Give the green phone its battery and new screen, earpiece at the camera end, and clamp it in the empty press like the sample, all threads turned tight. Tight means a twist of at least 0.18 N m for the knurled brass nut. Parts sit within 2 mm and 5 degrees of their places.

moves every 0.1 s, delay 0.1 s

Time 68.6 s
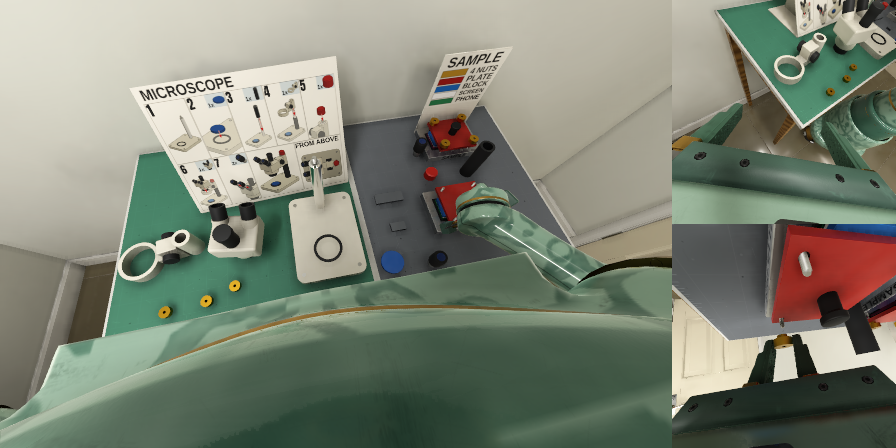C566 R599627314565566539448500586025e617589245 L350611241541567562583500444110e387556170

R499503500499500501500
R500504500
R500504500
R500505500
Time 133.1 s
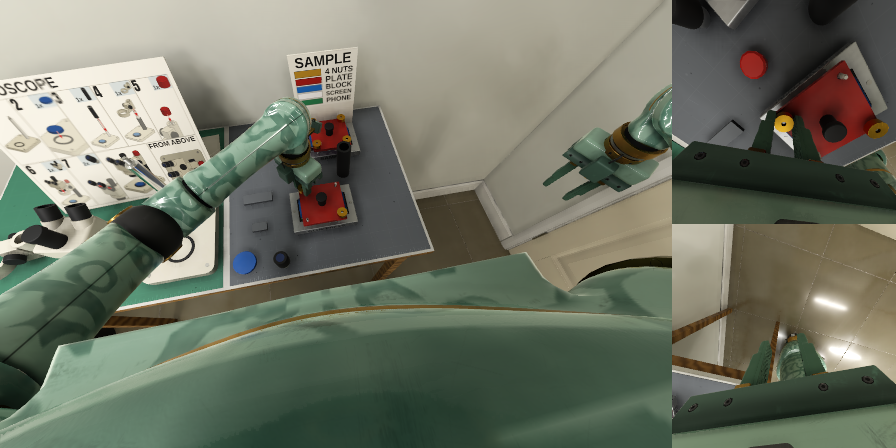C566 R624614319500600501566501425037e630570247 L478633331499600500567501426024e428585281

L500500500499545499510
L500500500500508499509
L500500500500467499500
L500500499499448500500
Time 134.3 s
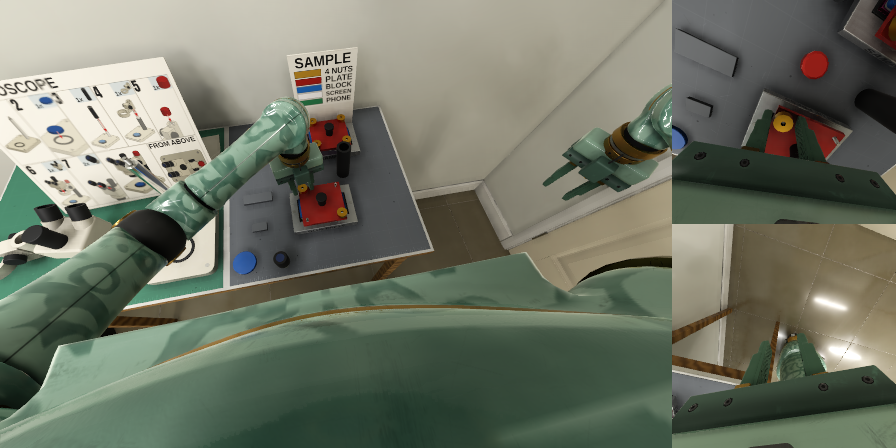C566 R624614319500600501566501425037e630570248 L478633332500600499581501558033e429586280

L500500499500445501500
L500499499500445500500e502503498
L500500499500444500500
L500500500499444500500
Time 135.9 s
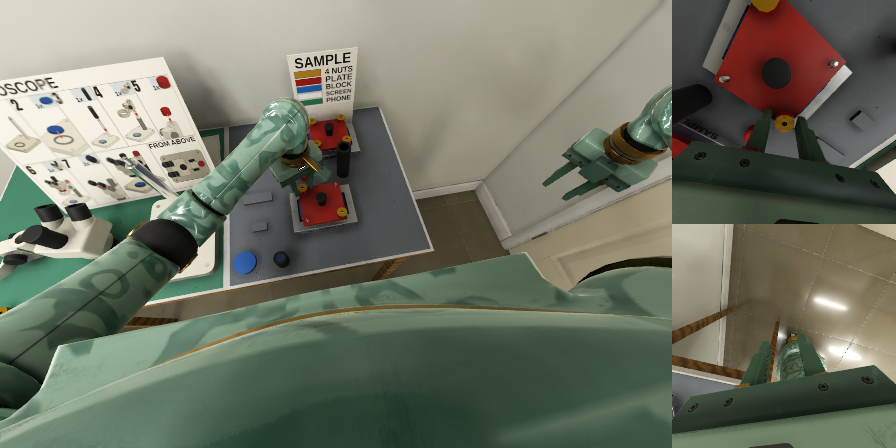C566 R624614319500600501566501425037e630570248 L478634332500600499425499434033e432590277

L500500499500448501500
L500499499500468500500
L499499500500488500500
hold
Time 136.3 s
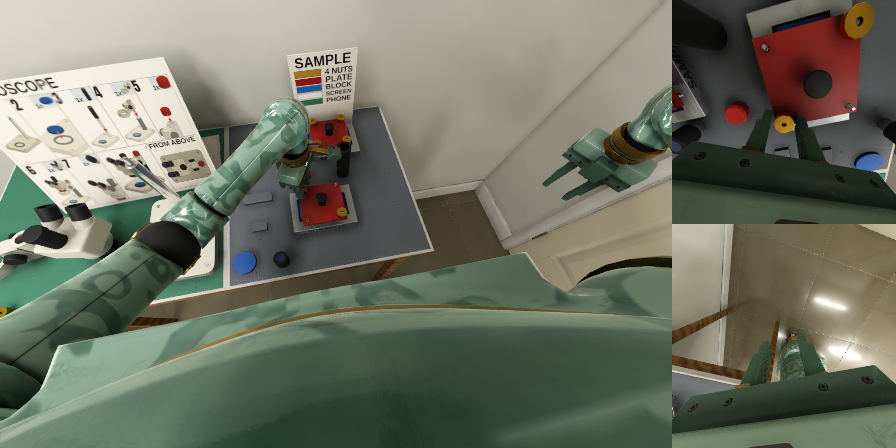C566 R624614319500600501566501425037e630570247 L478634331500600499475499403033e433590277

hold
L500499500501524500467
L500499500501547500500e499500501
L500500500500555499500
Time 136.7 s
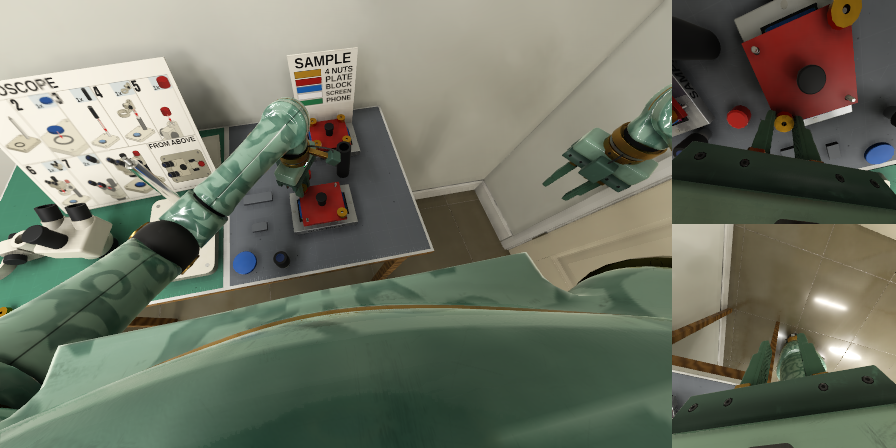C566 R624614319500600501566501425037e630570248 L478634331499600499453499412025e433590277

L500500500500555499500
L500500500500555500500
L500500500500556500500
L500500500500556499500
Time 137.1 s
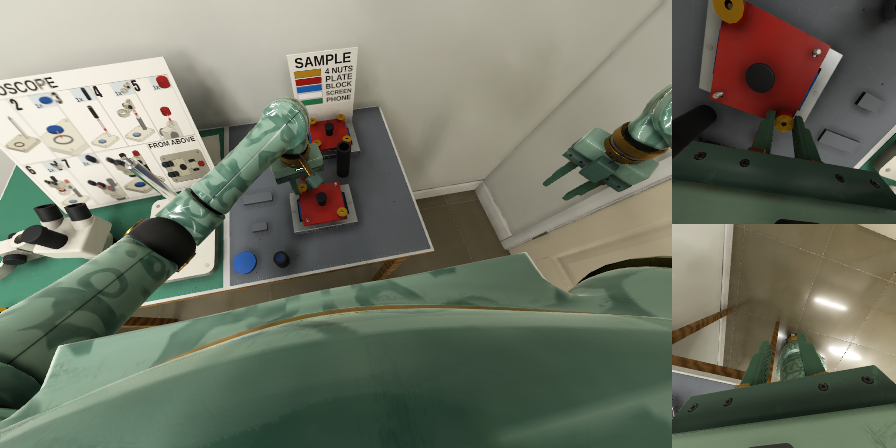C566 R624614319500600501566501425037e630570248 L478633331499600499403499475025e432589278

L500500500500556499500
L501500500500556499500
L501500500500555499500e500500500
L501500500500556499500
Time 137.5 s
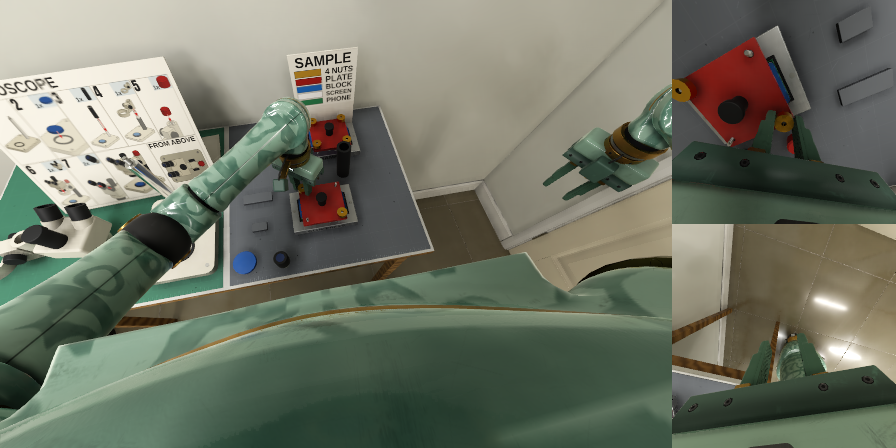C566 R624614319500600501566501425037e630570248 L478633331499600499423500563025e430588279

L501500500500556499500
L501500500500556499500
L501500500499555499500
L501500500499555499500
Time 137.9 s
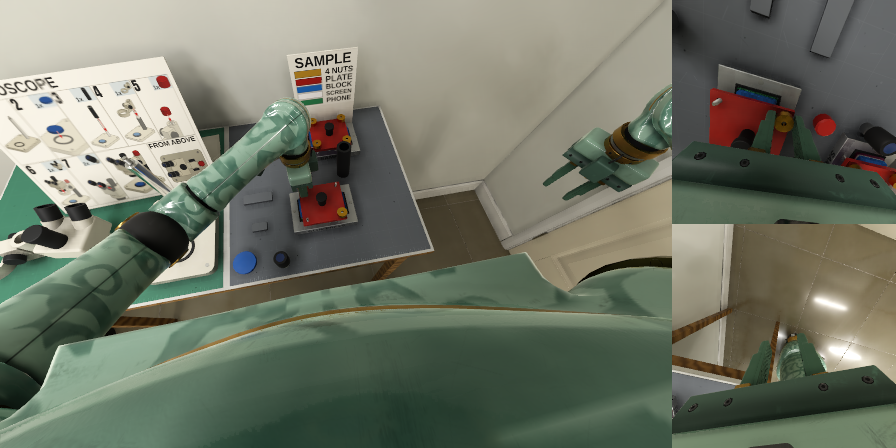C566 R624614319500600501566501425037e630570248 L478634331499600500485500599025e429587279

L501500500500556499500e500500500
L501500500500555499500
L501500500500556499500
L501500500500555499500
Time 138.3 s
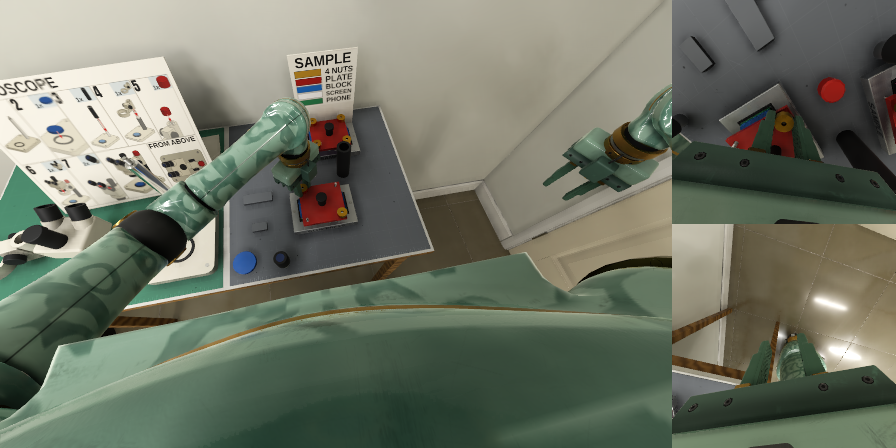C566 R624614319500600501566501425037e630570248 L478634331499600499571501570025e429586280

L501500500500556499500e500500500
L501500500500555499500
L501500500500556499500
L501500500500556499500
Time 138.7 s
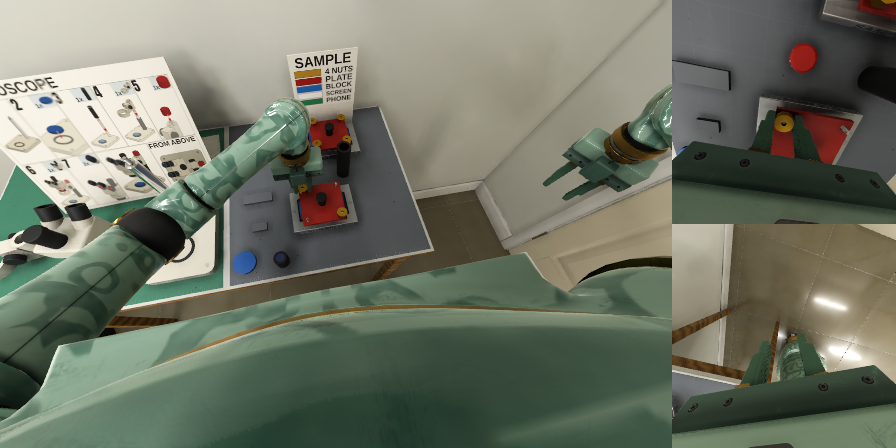C566 R624614319500600501566501425037e630570248 L478634331499600499600501494025e428586281

L501500500500555499500
L501500500500555499500e500501499
L501500500500555499500
L501500500499556499500
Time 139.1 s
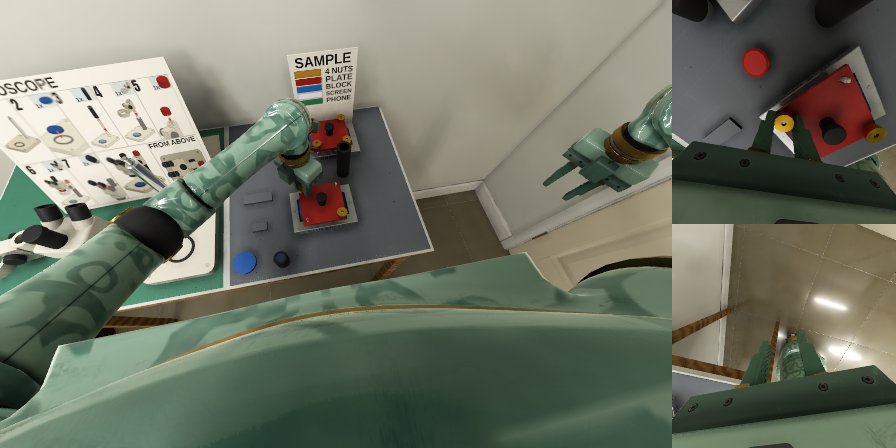C566 R624614319500600501566501425037e630570248 L478634331499600500571501430025e428585281

L501500500499549499510
L501500500499510499508
L500500500500467499500e501503498
L499499500500448500500
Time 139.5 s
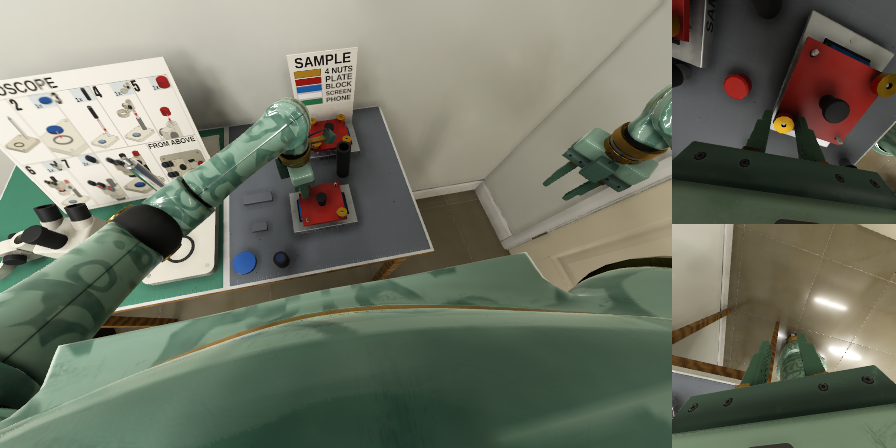C566 R624614319500600501566501425037e630570247 L478634331499600499540499408033e428585281

L499499499500444500500
L500499500500444500500
L500500499500445500500
L500500500500445501500e503503498
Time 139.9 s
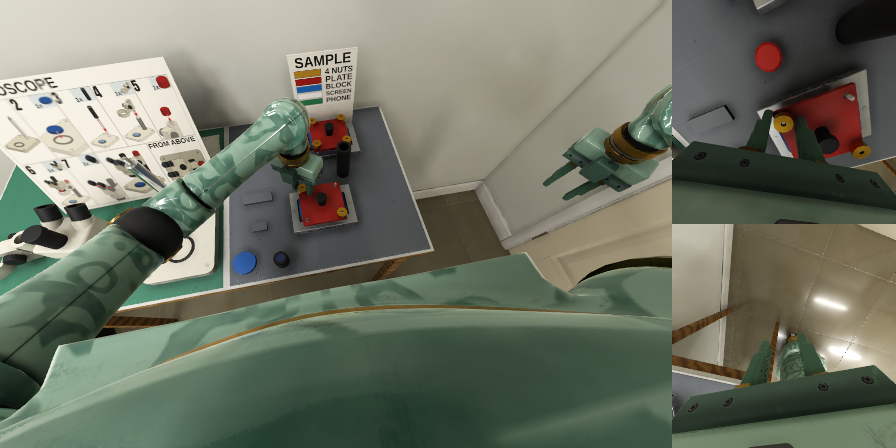C566 R624614319500600501566501425037e630570247 L478634331500600499595500468033e428585280

L500500500499444501500
L500499500499445500500
L500499500500444500500
L499500499500444501500
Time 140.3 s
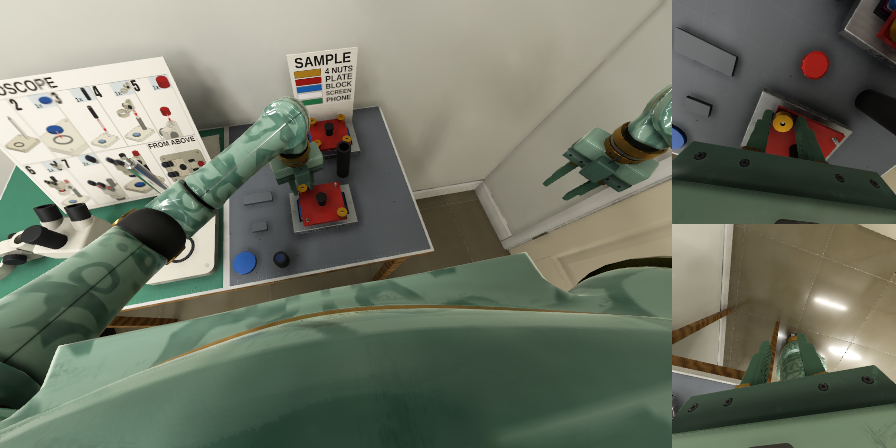C566 R624614319500600501566501425037e630570247 L478633331500600499587501549033e428586280

L500500499500444501500e503503498
L500499500500445501500
L500499500500444500500
L500500499500444500500
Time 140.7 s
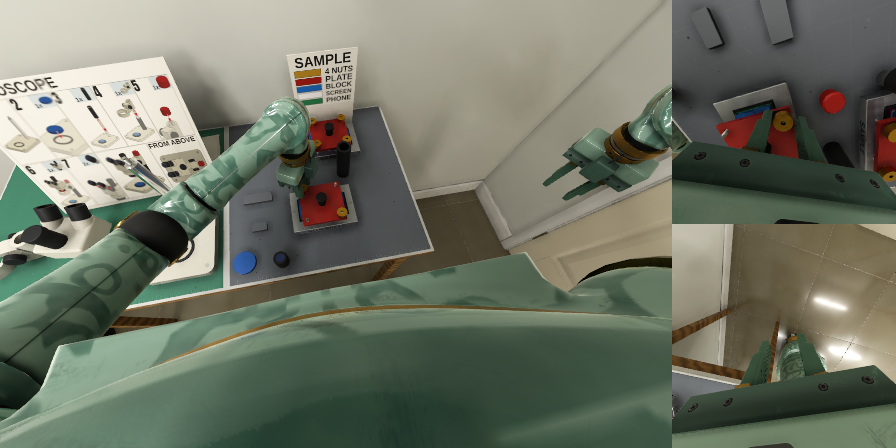C566 R624614319500600501566501425037e630570247 L478633332500600499512501599033e429587280

L500500499500444500500e503503498
L500500500500445500500
L500500500499444500500
L500500500499444500500
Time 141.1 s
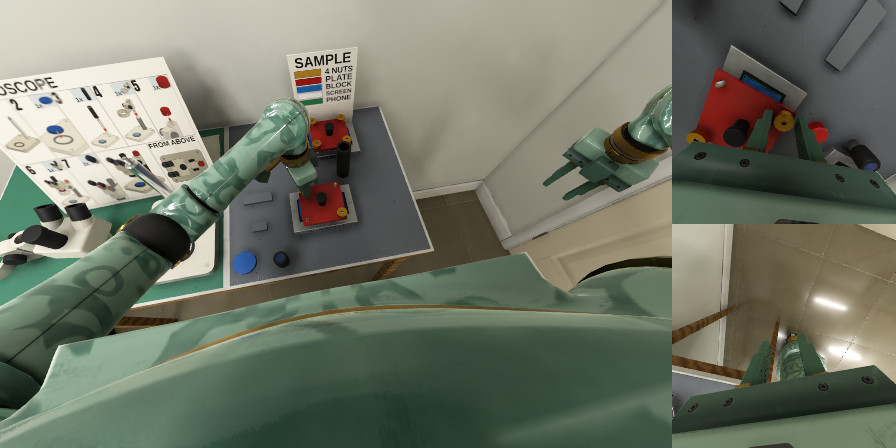C566 R624614319500600501566501425037e630570247 L478634332500600499434501575033e430588279

L499499499500444501500
L499499499500444501500e504504497
L500500500500445500500
L500500500500445500500
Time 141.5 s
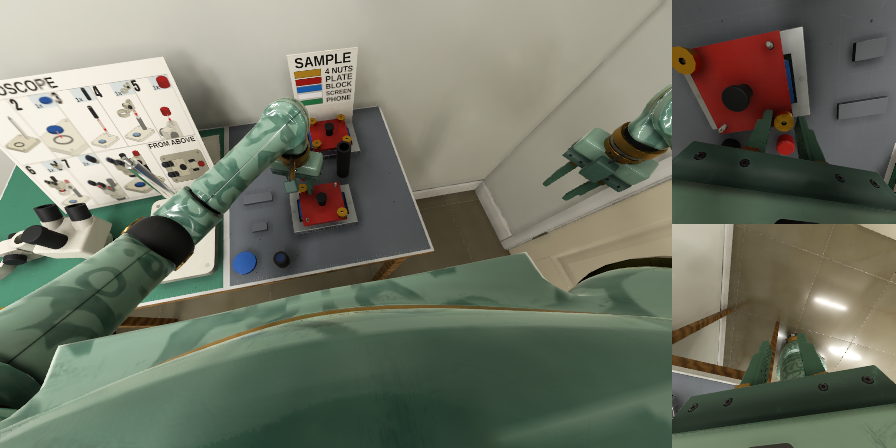C566 R624614319500600501566501425037e630570247 L478634331499600499401500511033e431589278

L500499500500444500500
L500499499500444500500
L500500499500445500500
L500500500500445500500e506504497
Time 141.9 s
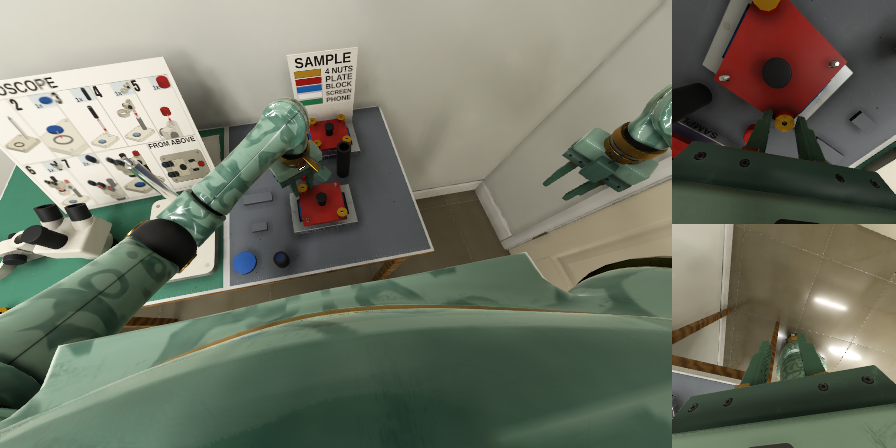C566 R624614319500600501566501425037e630570247 L478634331500600499433499426033e432590277

L500500500499449501500
L500500499500468500500
L500499499500489500500
L500499500500498500500
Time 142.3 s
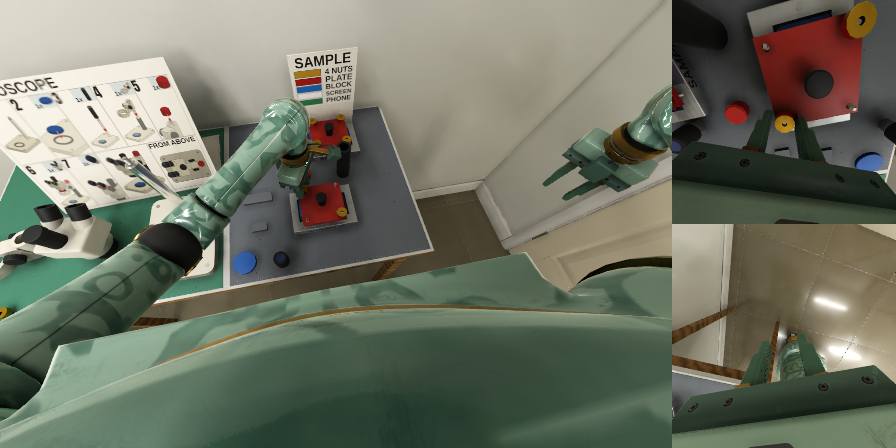C566 R624614319500600501566501425037e630570247 L478634331500600499476499403033e434591276

L500500500
hold
hold
hold
L500499500500523500467
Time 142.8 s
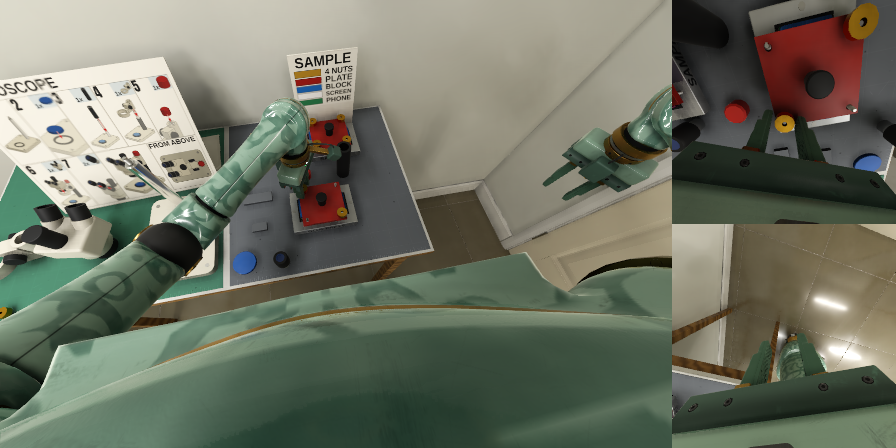C566 R624614319500600501566501425037e630570247 L478634331500600499476499403033e434591276

L500499500500547500500
L500499500501556500500
L500499501501555499500
L500499501500555499500
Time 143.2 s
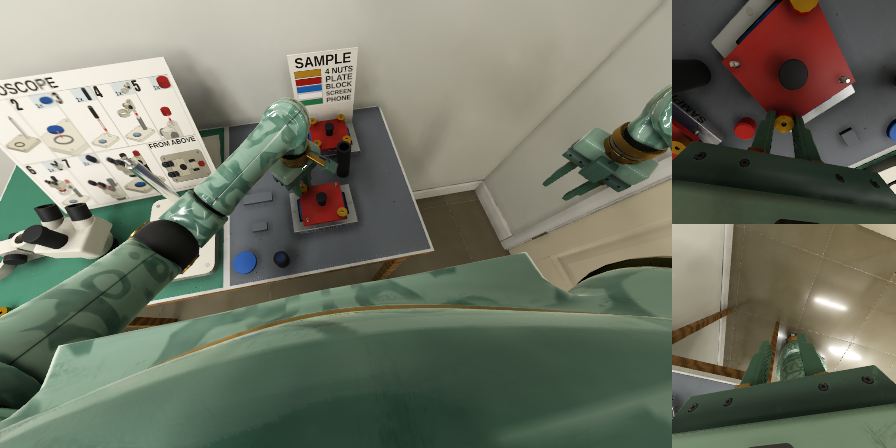C566 R624614319500600501566501425037e630570247 L478634331499600499429499430025e432590277

L500499501500556499500
L500499501500555499500e499499501
L500499501501555499500
L501499501501555499500
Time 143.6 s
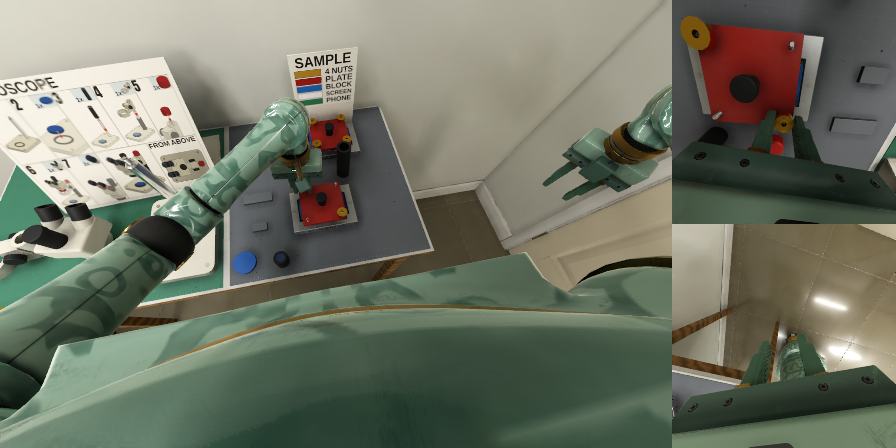C566 R624614319500600501566501425037e630570247 L478634331499600498401499516025e431589278

L501499501500556499500
L501499501500555499500
L501499501500555499500
L501499501500555499500
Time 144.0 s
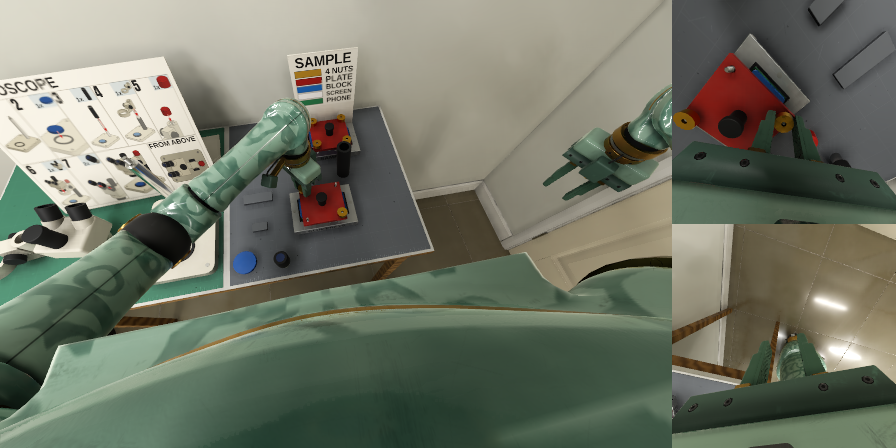C566 R624614319500600501566501425037e630570248 L478634331499600499437500578025e430587279

L501499500500556498500e500500500
L501499500500556498500
L501499500500555499500
L501499500500556500500
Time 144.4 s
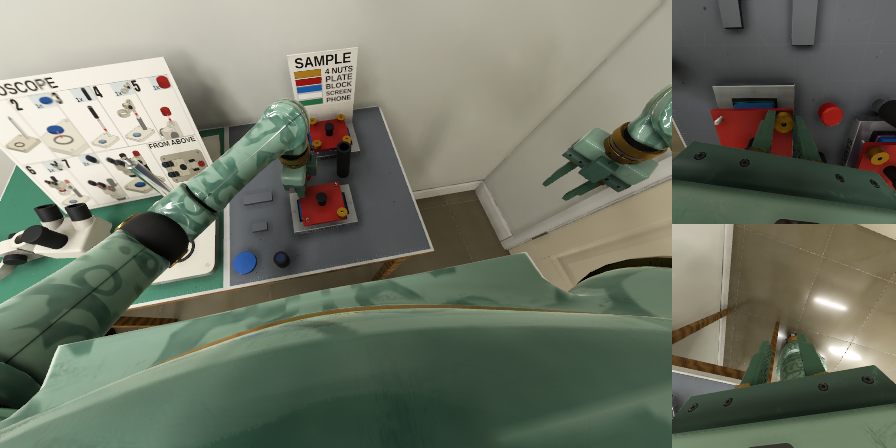C566 R624614319500600501566501425037e630570247 L478634331499600499515501599025e429587279

L501499500500556499500
L501499500500556499500
L501499500500556499500e501501500
L501499500500555499500
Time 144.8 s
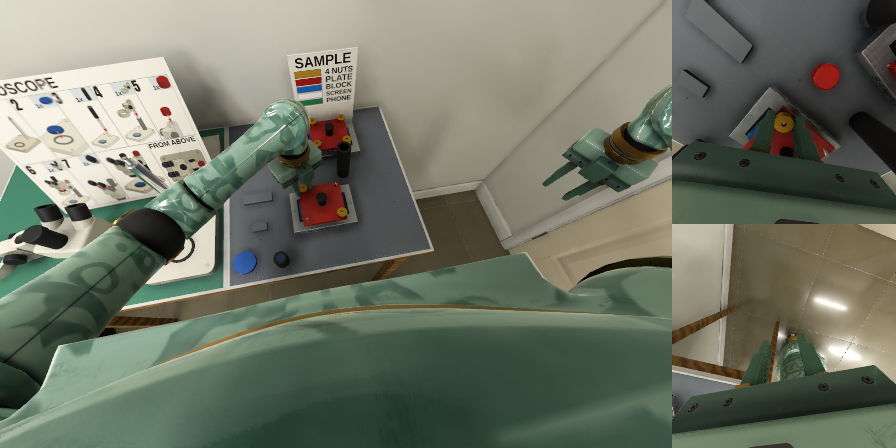C566 R624614319500600501566501425037e630570247 L478634331499600499584501555025e428586280

L501499500500555499500
L501499500500555499500
L501499500500556499500
L500499500500555499500
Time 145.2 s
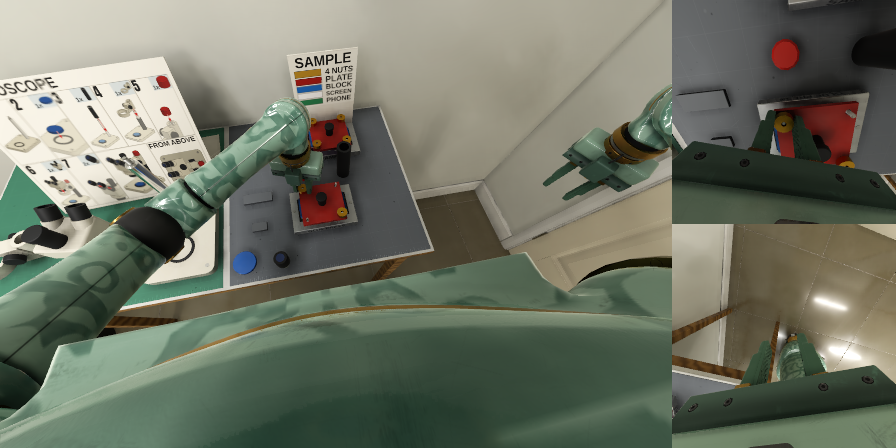C566 R624614319500600501566501425037e630570247 L478634331499600499597501474025e428585281

L500499500500557499500
L500499499500556499500e499501499
L500499499500553499500
L500500500500498500500
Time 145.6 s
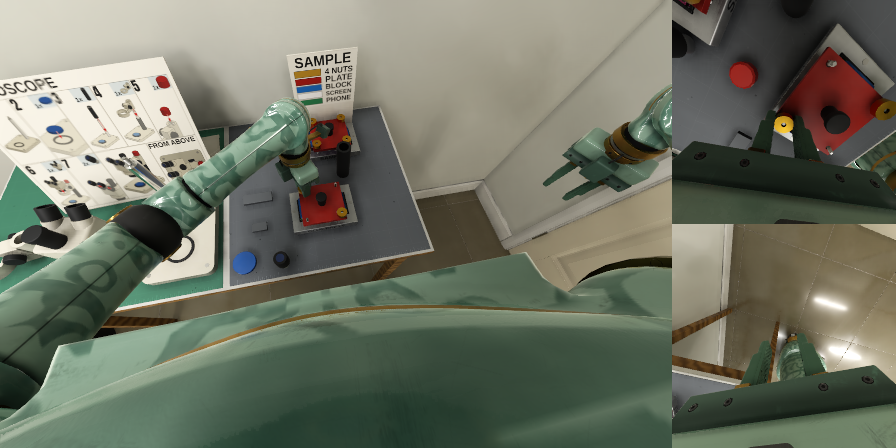C566 R624614319500600501566501425037e630570247 L478634331499600499539499408025e428585281

hold
hold
hold
hold
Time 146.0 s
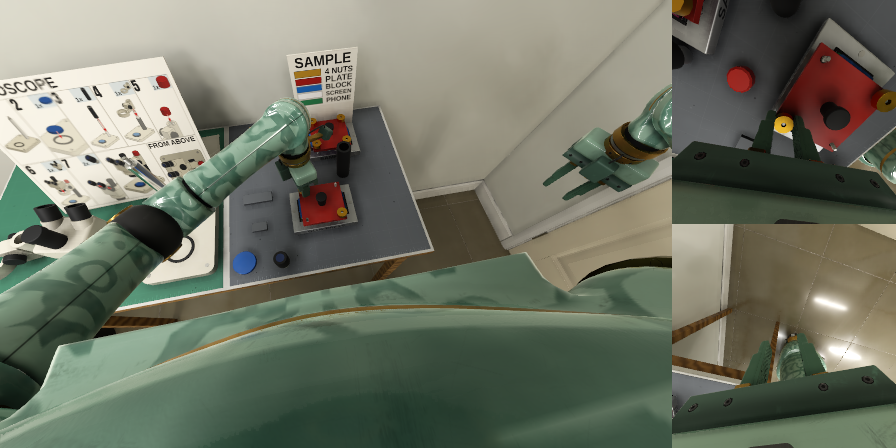C566 R624614319500600501566501425037e630570247 L478634331499600499548499412024e428585281

L499500499500477500510
L499500499500455500509
L500500499500447501500
L500499500500447501500
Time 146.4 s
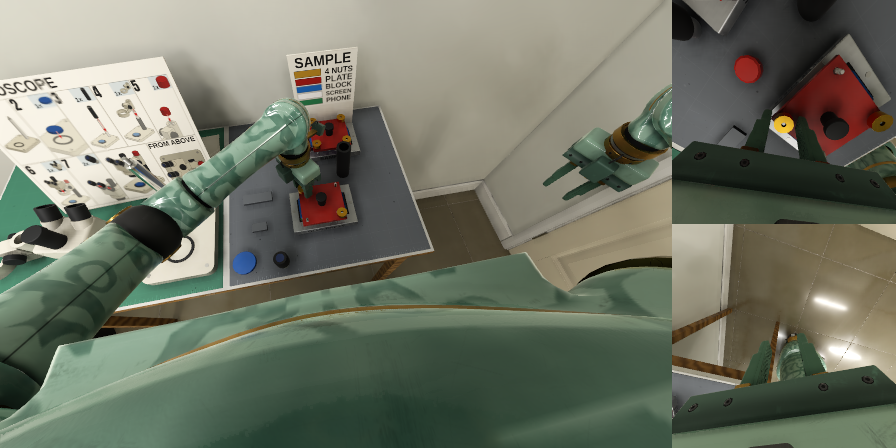C566 R624614319500600501566501425037e630570247 L478634331500600499574500433033e427585281

L500499500500448500500e502502498
L500499500500447500500
L500500499500447500500
L500500500500450501500
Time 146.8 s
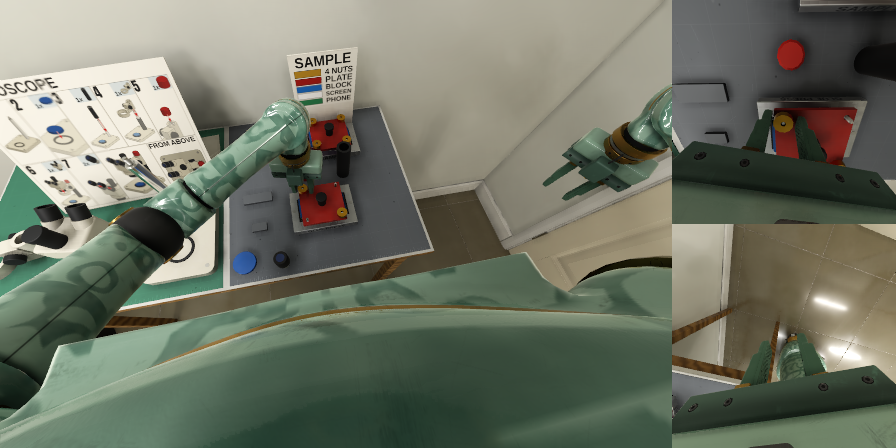C566 R624614319500600501566501425037e630570247 L478634331499600499600501505033e428585280

L500499500500470501500
L500499500500489500500
hold
hold
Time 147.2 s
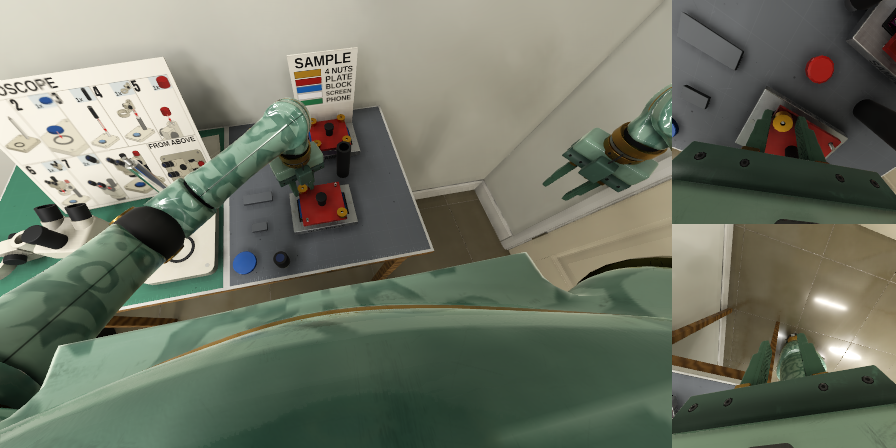C566 R624614319500600501566501425037e630570247 L478634331499600499586501551033e428585281

L500499500500506500467
L500499500500512500500
L501499500500514500500
L500500500500498500500
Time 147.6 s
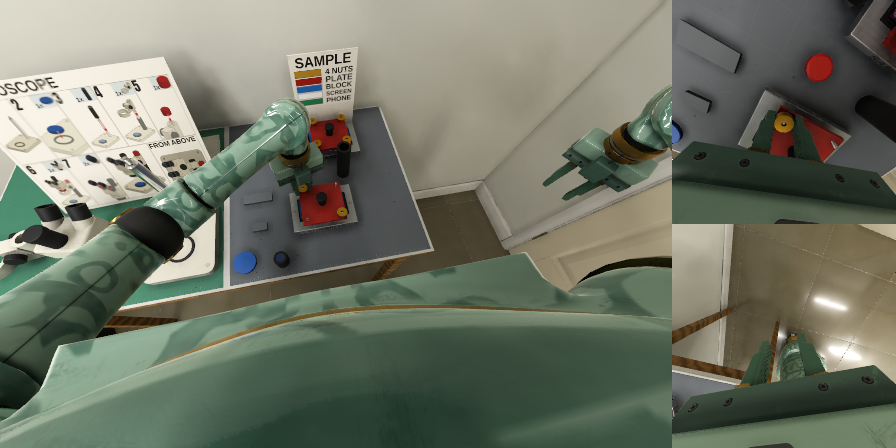C566 R624614319500600501566501425037e630570248 L478634332499600499590501543025e428585281

hold
hold
hold
hold
L501500499500506500500
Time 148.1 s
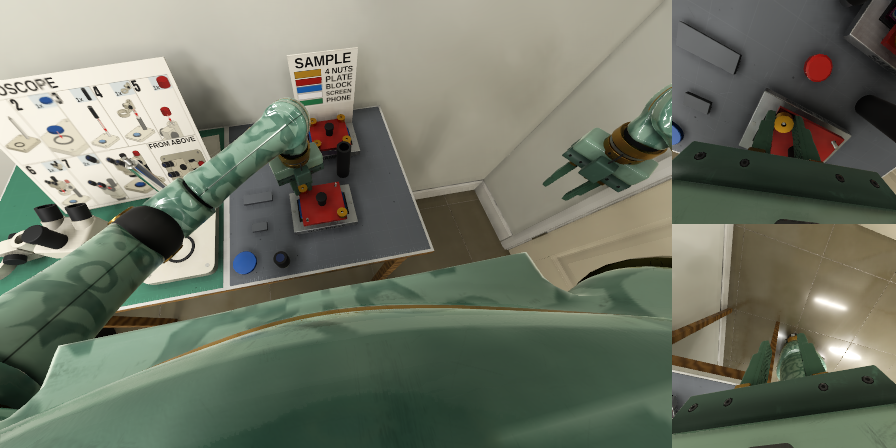C566 R624614319500600501566501425037e630570247 L478634332499600499589501545024e428585281

L501500499500512500500
L501500499500515500500
L500500499500516500500
L500500499500516500500
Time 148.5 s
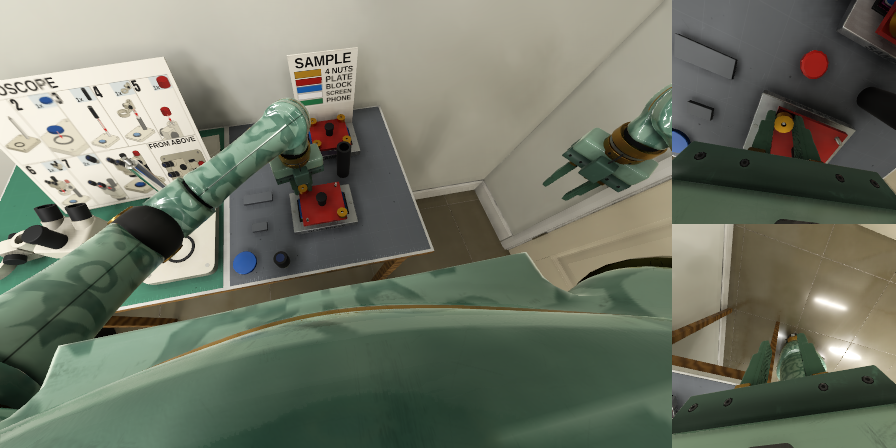C566 R624614319500600501566501425037e630570247 L478634332499600499594501534024e428585281

L500500500500516500500
L500500500500516500500
L500500500500515500500
L500500500500515500500
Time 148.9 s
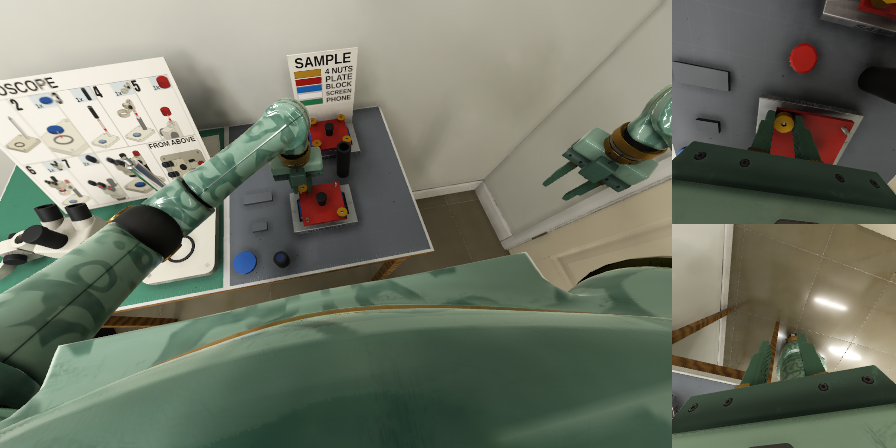C566 R624614319500600501566501425037e630570247 L478634331499600499600501510025e428585281

L500500500500513499512
L500500499500508499500
L500499499500503500500
L500499500
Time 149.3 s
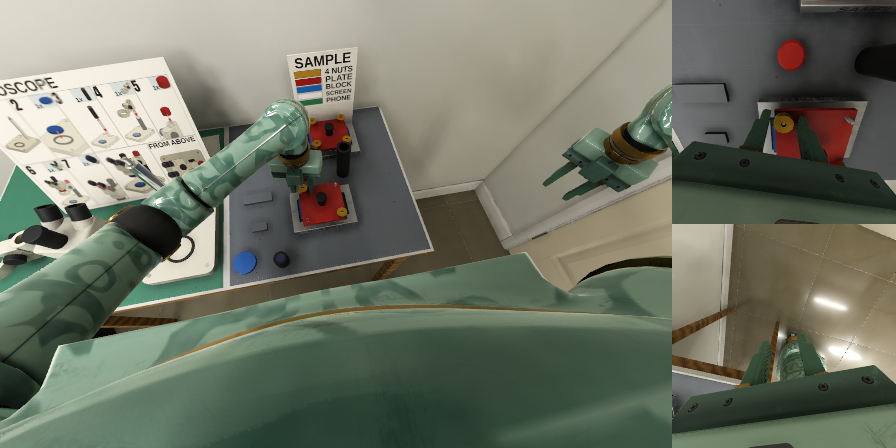C566 R624614319500600501566501425037e630570247 L478634331500600499600500495037e427585281

hold
hold
hold
L499488499500500500505
